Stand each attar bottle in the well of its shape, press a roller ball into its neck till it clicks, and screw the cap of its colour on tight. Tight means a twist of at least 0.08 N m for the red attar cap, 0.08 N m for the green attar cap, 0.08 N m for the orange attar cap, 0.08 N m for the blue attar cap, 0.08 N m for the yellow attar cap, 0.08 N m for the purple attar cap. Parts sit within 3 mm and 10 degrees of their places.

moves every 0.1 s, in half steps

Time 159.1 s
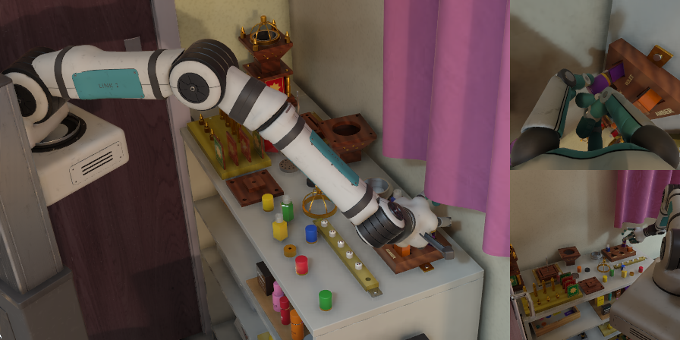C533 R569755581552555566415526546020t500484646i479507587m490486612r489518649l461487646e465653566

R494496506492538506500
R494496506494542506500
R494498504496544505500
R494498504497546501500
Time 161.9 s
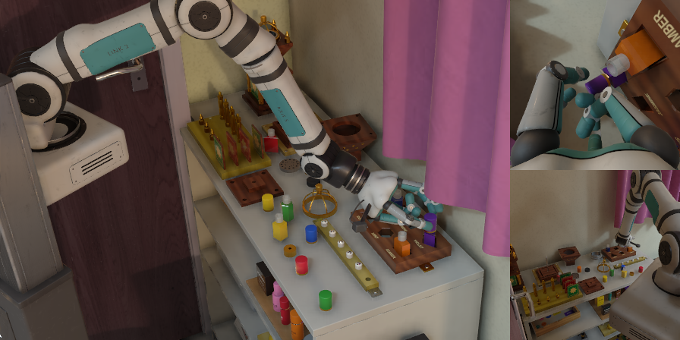C533 R568755583583548470519527594031t500473646i479507587m490486612r484522647l461487646e466637600

hold
hold
hold
R498496499501490503500
R499496497502480507500
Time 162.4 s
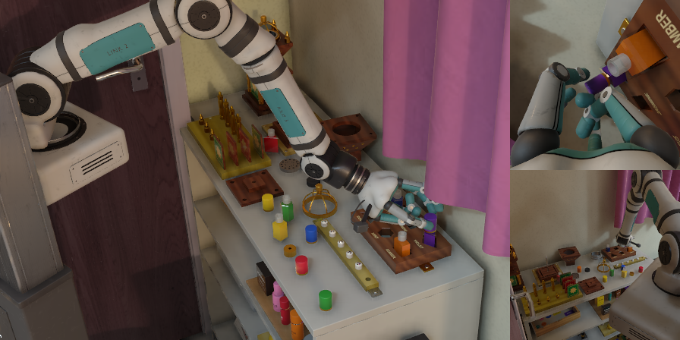C533 R568755583583549474514527595030t500474647i479507587m490486612r484521647l461487646e465636599

R498494493503470509500
R497494495503462511500
R496494492501464511500
R497496495501470509500
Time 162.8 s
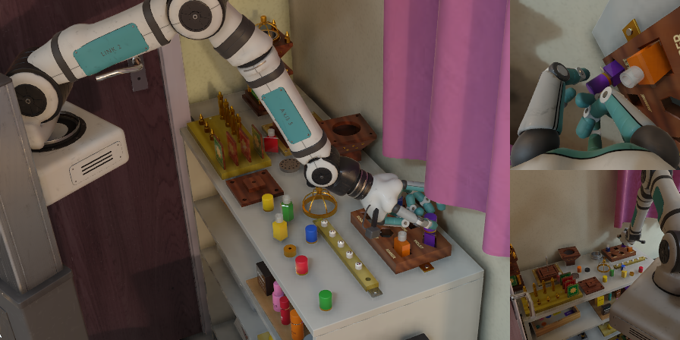C533 R568755583583556495488526596030t500474647i479507587m490486612r484521647l461487646e464633590

R497498497501482504500
hold
R497498501500498500500
hold
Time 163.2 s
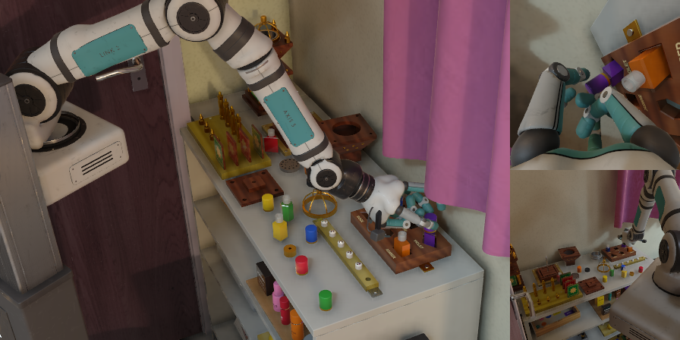C533 R568755583582557500482526595030t500474647i479507587m490486612r484521647l461487646e463632588

hold
Rt500504500r502497500
Rt500510500r506492500
hold
hold
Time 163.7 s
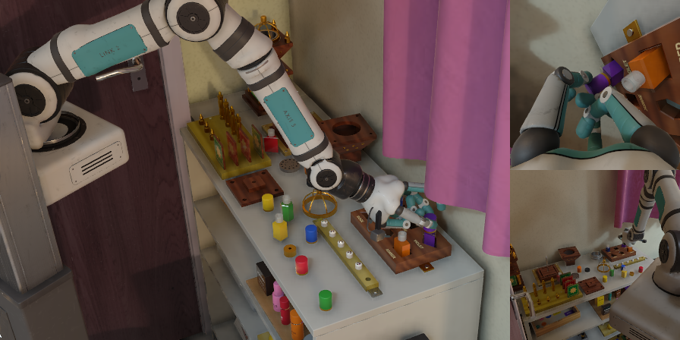C533 R568755583582557500482526595022t500481647i479507587m490486612r488517648l461487646e464632588

Rt500506498r505493497
Rt500509497r507489495
Rt500511495r509486493
Rt500513493r509484491
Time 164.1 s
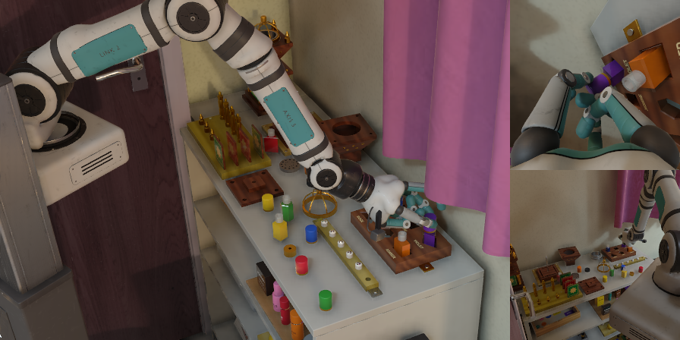C533 R568755583582557500482526595020t500482648i479507587m490486612r489517649l461487646e463632588

Rt500514492r510483490
Rt500515490r509482489
hold
hold
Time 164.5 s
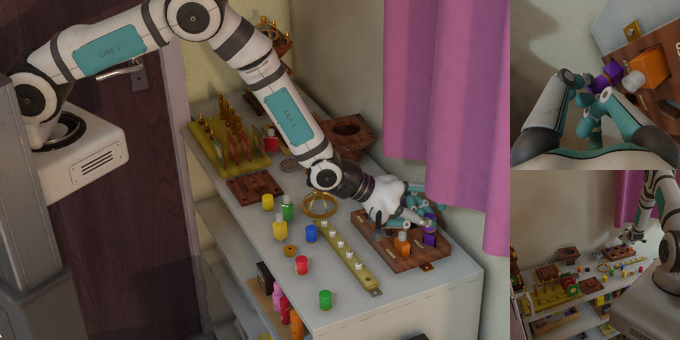C533 R568755583582557500482526595019t500484646i479507587m490486612r489517648l461487646e464632588

R497496501501508498500
R497496503499516496500
R496498505498526493500
R496498505499534491500
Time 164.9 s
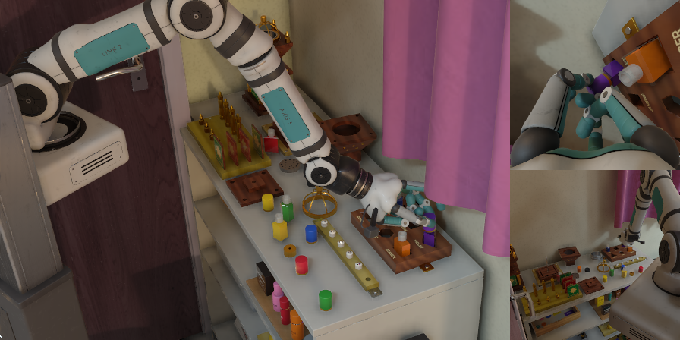C533 R568755583583554488497526597019t500483646i479507587m490486612r491517648l461487646e464633591

R496500505497538489500
R497500503496538486500
R497500503496532488500
R495500503496522492500
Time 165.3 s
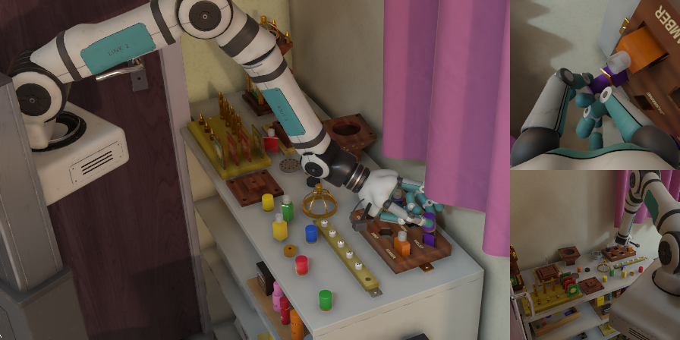C533 R568755584582546467522527594019t500482647i479507587m490486612r493517646l461487646e466637600

R496500499499512497500
hold
hold
Rt500491500r494508500
Rt500485499r495507499
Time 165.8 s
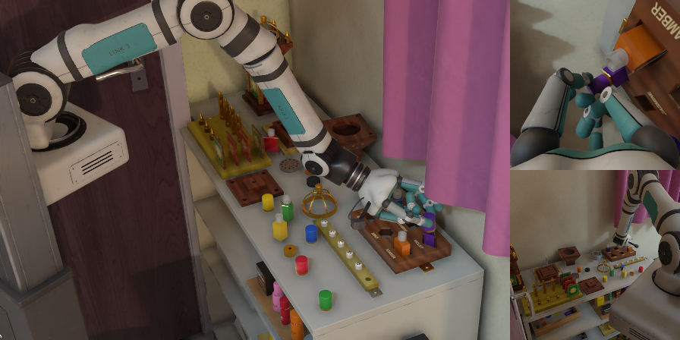C533 R568755584582546465525527593020t500481647i479507587m490486612r492517646l461487646e466638602

Rt500487497r495507499
R498496499t500491499r495507500
Rt500501501r497501501
Rt500505502r498498501
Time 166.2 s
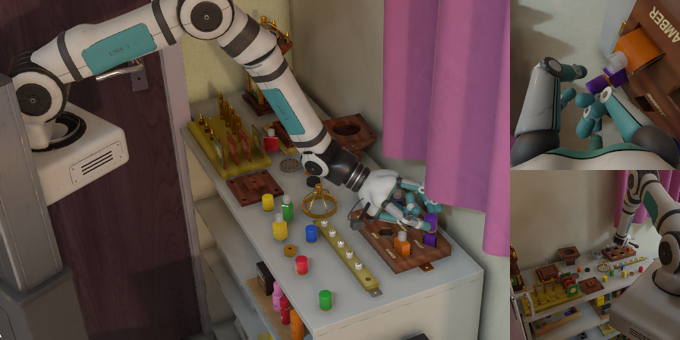C533 R568755583581546464525527593036t500468645i479507587m490486612r486525645l461487646e466638602

Rr499497501
hold
hold
Rr499499500
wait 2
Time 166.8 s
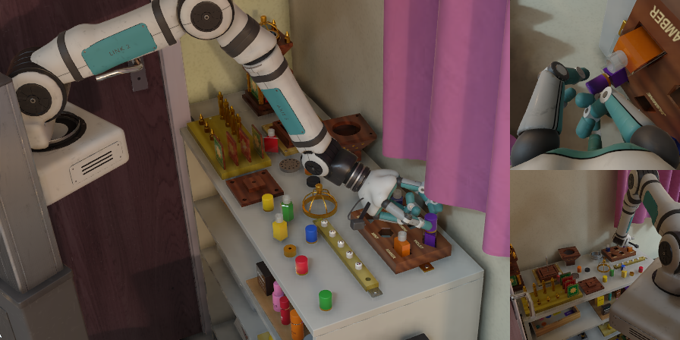C533 R568755583581546464525527593031t500473647i479507587m490486612r484522646l461487646e466638602

R487496506
R473496512500502500500
R451494522500506500500
R431494530500510500500
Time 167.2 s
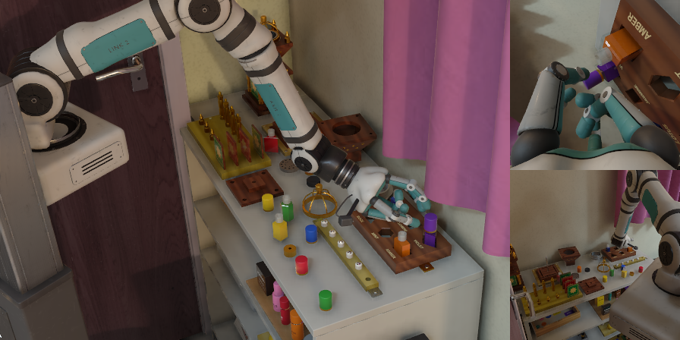C533 R561755587580546462528527592031t500473647i479507587m490486612r484522646l461487646e465636604

R413492532499512502500
R404492529501514503500
R401492526501518503500
R399494523501518503500
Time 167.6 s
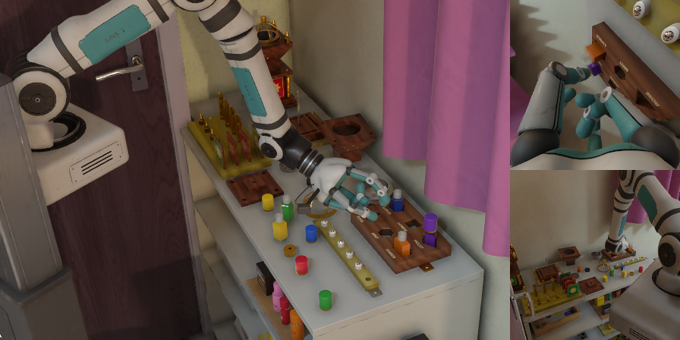C533 R540753593575548454537527589031t500473647i479507587m490486612r484522646l461487646e460628613

R399494523501518503500
R399494523501518503500
R400494522501518503500
R400494522501518503500
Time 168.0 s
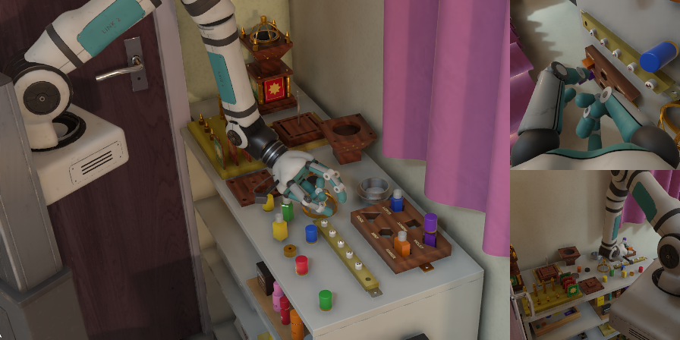C533 R518753598568550446548527584031t500473647i479507587m490486612r484522646l461487646e454623622

R400494522503520503500
R400494522503518503500
R407494520501516503500
R420496518501516503500
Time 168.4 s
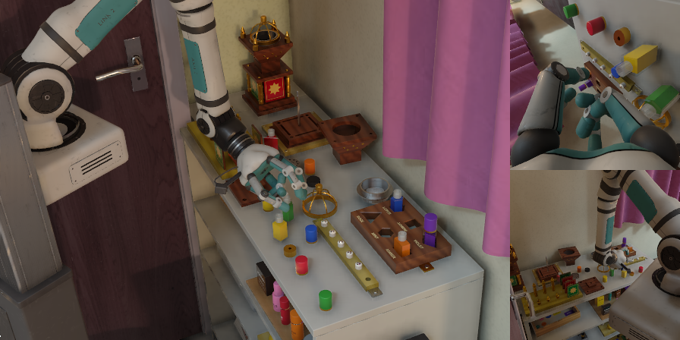C533 R498751602560552438557526578031t500473647i479507587m490486612r484522646l461487646e447619631

R443496513502512501500
R464498507502508501500
R483500501
hold
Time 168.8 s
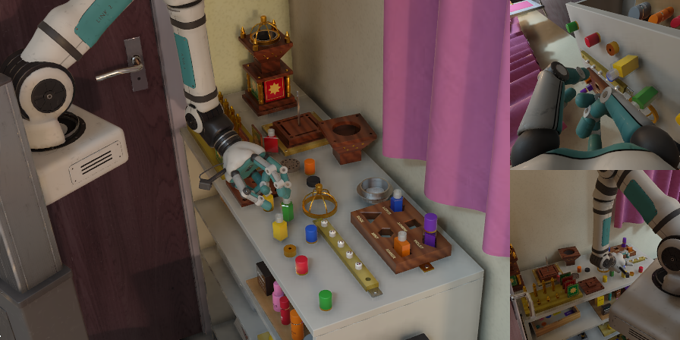C533 R491751604556552436561526575031t500473647i479507587m490486612r484522646l461487646e443618636

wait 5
R501500498
hold
hold
hold
R498504499
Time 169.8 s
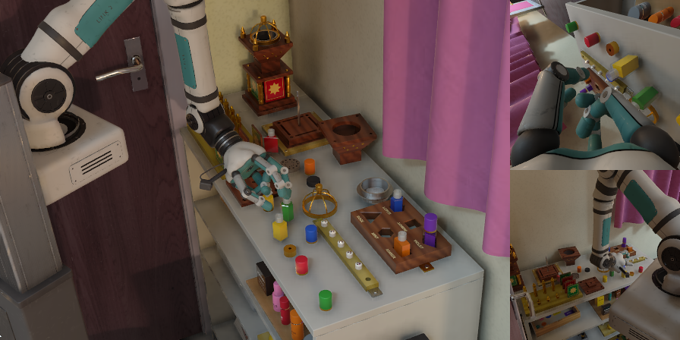C533 R491752604556553436561526575031t500473647i479507587m490486612r484522646l461487646e444618636

R500510500
R501520498
R501528498
R501534498
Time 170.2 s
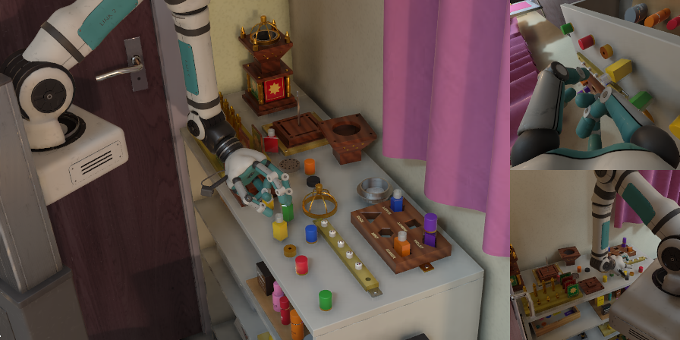C533 R491757604556552436561526575031t500473647i479507587m490486612r484522646l461487646e446622637

R499532497
R499524497501500503500
R498514499
hold
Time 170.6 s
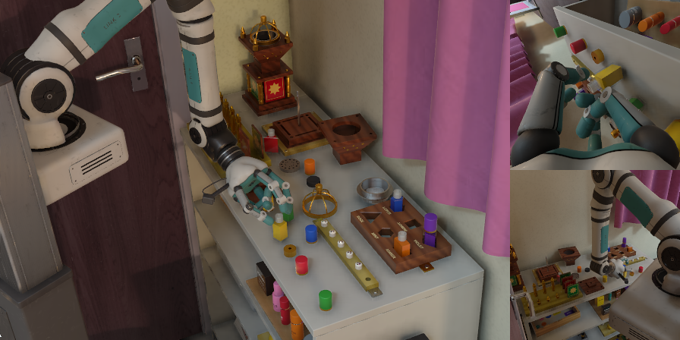C533 R491762604555553436561527575031t500473647i479507587m490486612r484522646l461487646e448627638

hold
hold
Rt500510501r504495501
hold
Rt500511499r504495500
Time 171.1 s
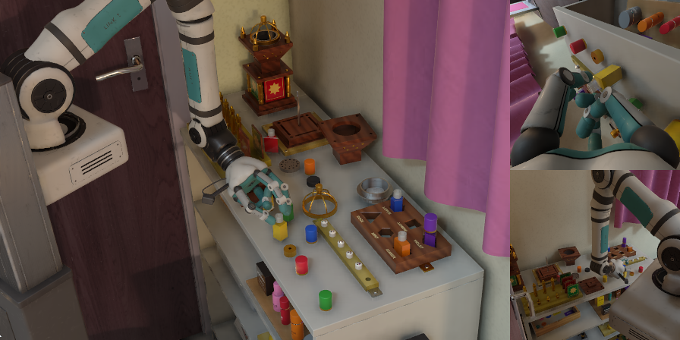C533 R491762604555553436561527575022t500482648i479507587m490486612r487518648l461487646e448627638

Rt500506499r504494500
Rr504494499
hold
Rr503496499
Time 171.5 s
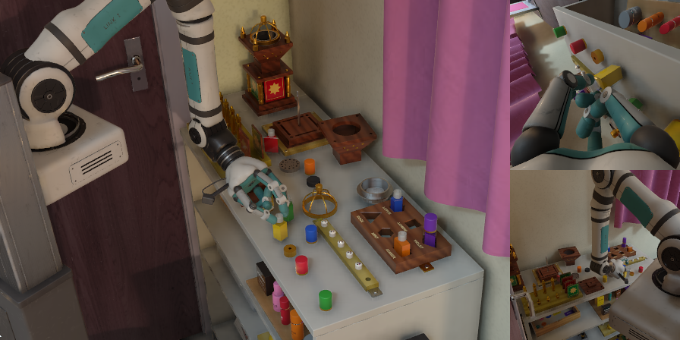C533 R491762604555553436561527575016t500485647i479507587m490486612r490514647l461487646e448627638

Rt500502499r504494498
Rt500504498r505493497
Rt500505497r506492496
Rt500506496r506492495
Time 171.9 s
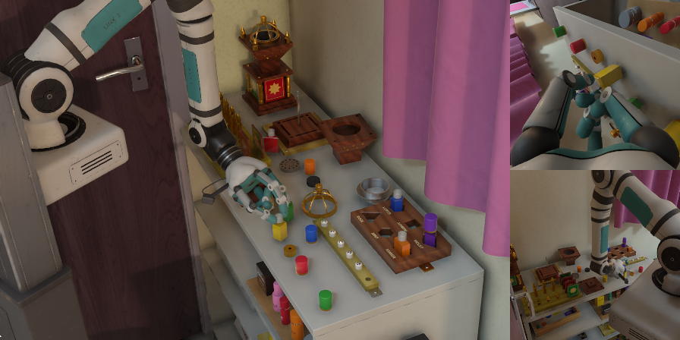C533 R491762604556553436561526575015t500485647i479507587m490486612r492512647l461487646e448627638

Rt500508495r506491494
hold
hold
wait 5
R501498498
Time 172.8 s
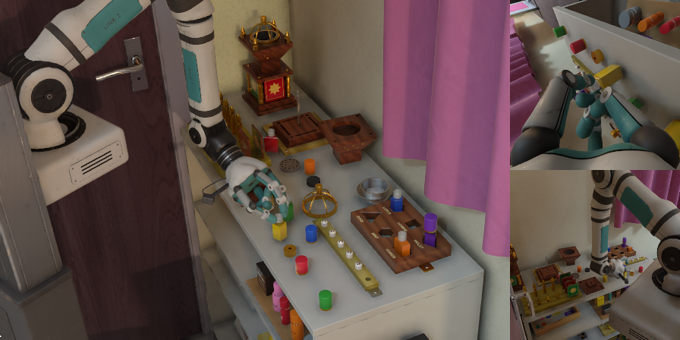C533 R491762604556553436561526575014t500486646i479507587m490486612r492512647l461487646e448627638

R501496498
R499492497
R499488497
R499482497
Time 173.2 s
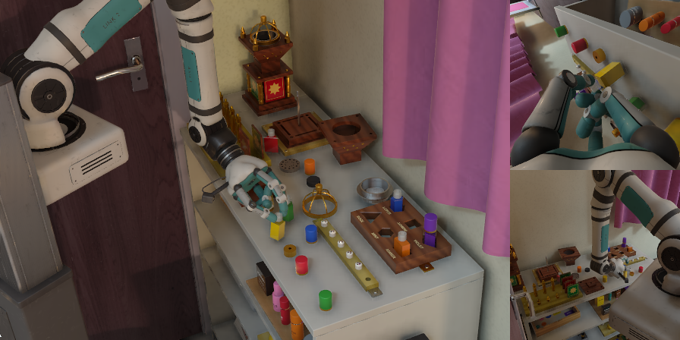C533 R491760604556553436561526575014t500486646i479507587m490486612r494513647l461487646e448625638

R501478498
R503472499501498498500
R511470497499492497500
R535466495497478497500
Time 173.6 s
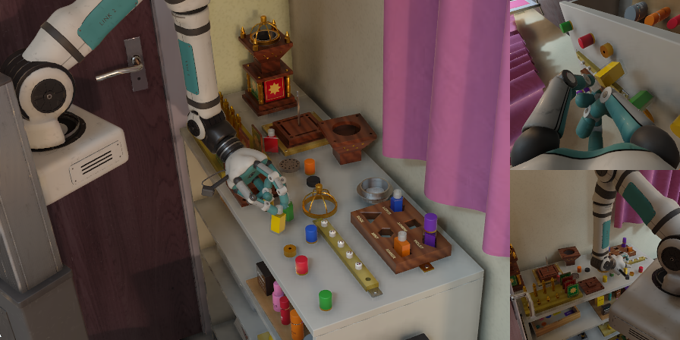C533 R492756604557553437560526576014t500486646i479507587m490486612r494513647l461487646e446621636

R566462492497464497500
R589472487497454497500
R600486485497448495500
R606496485498446493500
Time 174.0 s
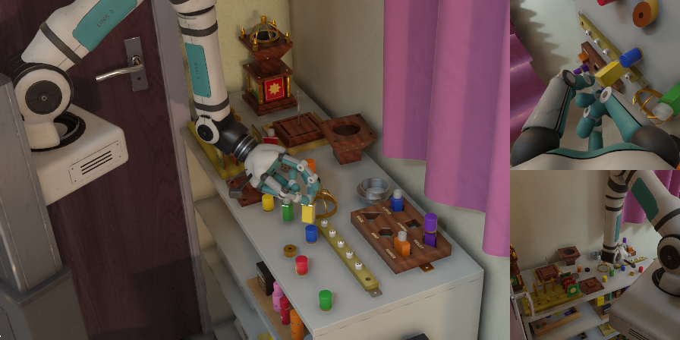C533 R511749602576550458533527590014t500486646i479507587m490486612r494513647l461487646e450617623

R609500484500446494500
R607502483499446496500
R602504484499446496500
R602504484499446496500
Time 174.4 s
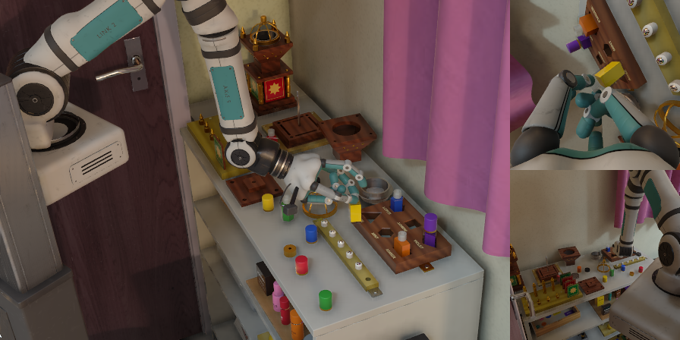C533 R534750600588547490496528596014t500486646i479507587m490486612r494513647l461487646e457621604

R602506484501448498500
R597508486501452503500
R590510488499456508500
R571508490498466512500
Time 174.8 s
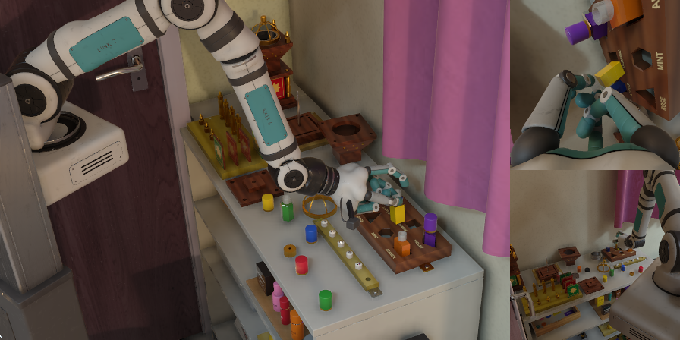C533 R556752598585548521463528589014t500486646i479507587m490486612r494513647l461487646e462628589

R547504492499478510500
R522500497498488506500
hold
R500498500
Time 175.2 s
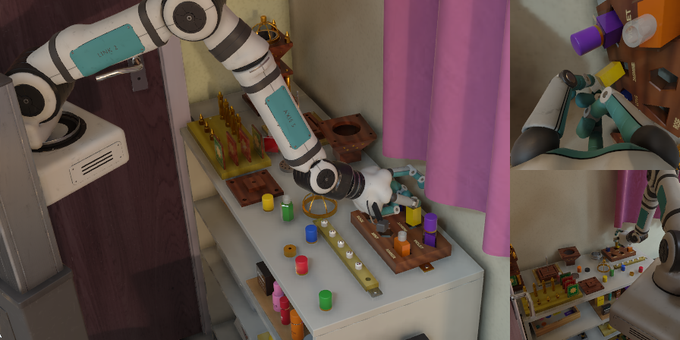C533 R562753597580553529452527584014t500486646i479507587m490486612r494513647l461487646e463631585

hold
hold
R497498501502502501500
R496496501506506502500
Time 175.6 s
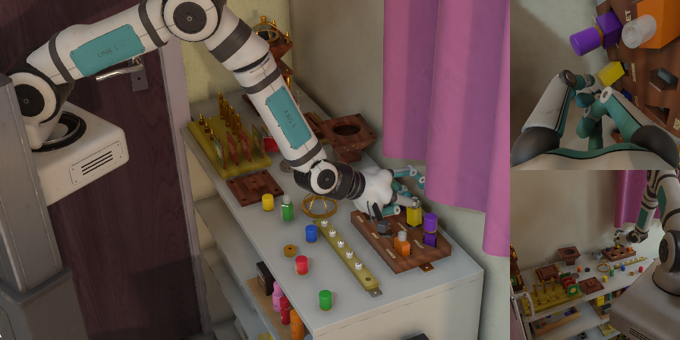C533 R563753597580553529453526584014t500486646i479507587m490486612r494513647l461487646e463631585

R497496503508510503500
R497498503510514501500
R497500503510514501500
R497500501510514501500
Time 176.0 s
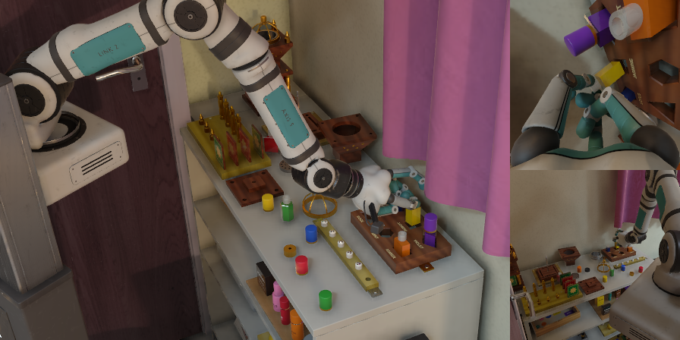C533 R562753598581553525460519590014t500486646i479507587m490486612r494513647l461487646e463631587

R497498501510512501500
R497500501508510501500
R497504501506508500500
R497508501
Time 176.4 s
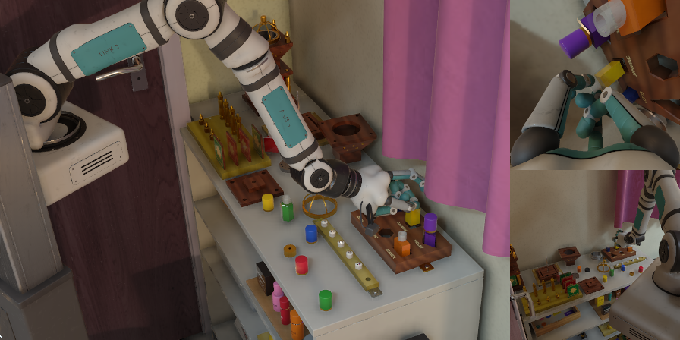C533 R562754598583552522467513594014t500486646i479507587m490486612r494513647l461487646e463632588

R497508501
R498508499
R498508499
R498508499
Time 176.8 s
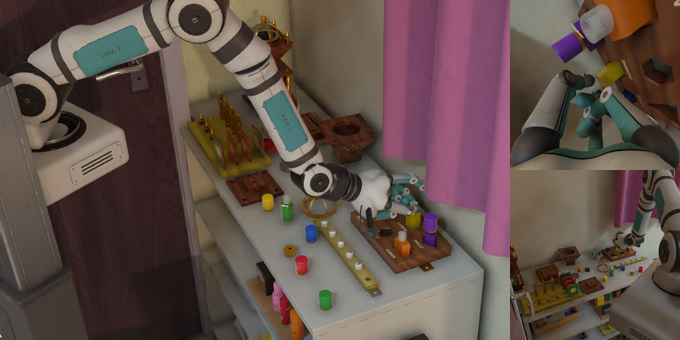C533 R563757598583552522467513594014t500486646i479507587m490486612r494513647l461487646e464634588

R497508501
R496506501
R496506501
R498506499
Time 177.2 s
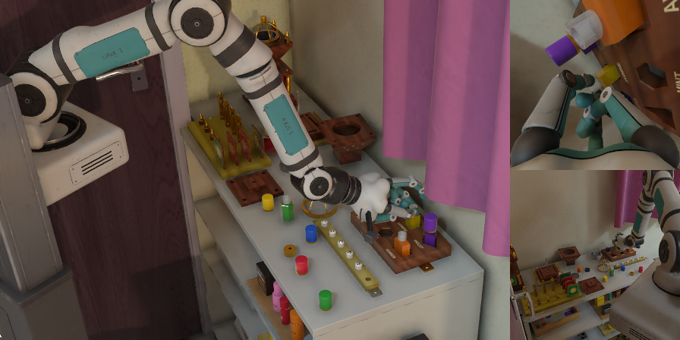C533 R562759598583552522467513594014t500486646i479507587m490486612r494513647l461487646e465635588

hold
hold
Rt500497500r498503500
Rt500491499r496505500
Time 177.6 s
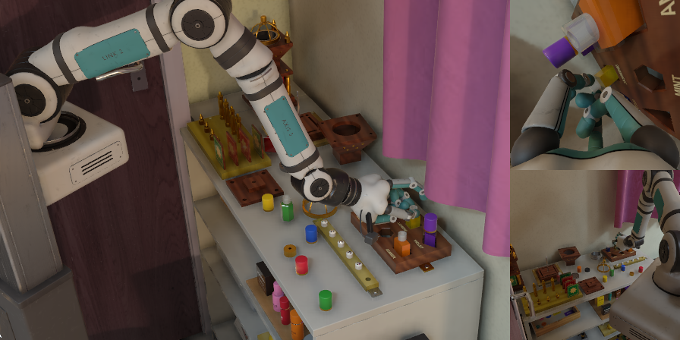C533 R562759598583552522467513594016t500484646i479507587m490486612r493514647l461487646e465636588

Rt500491499r496505500
Rt500490499r496505500
R496498499t500493501r495505500
Rt500496501r495504500
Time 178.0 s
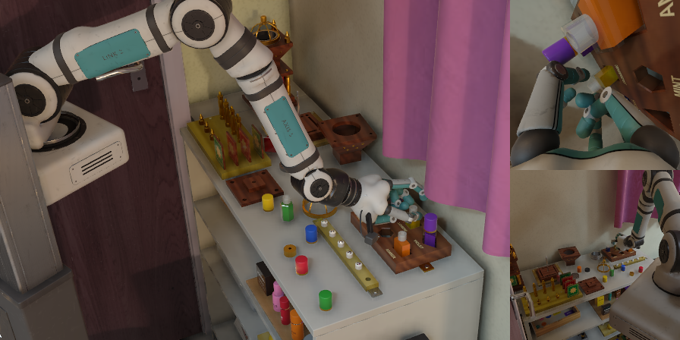C533 R562760598583552522467513594028t500473645i479507587m490486612r488520646l461487646e465636588

Rt500499501
Rt500501501r497501500
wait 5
R497496501
hold
R496496501
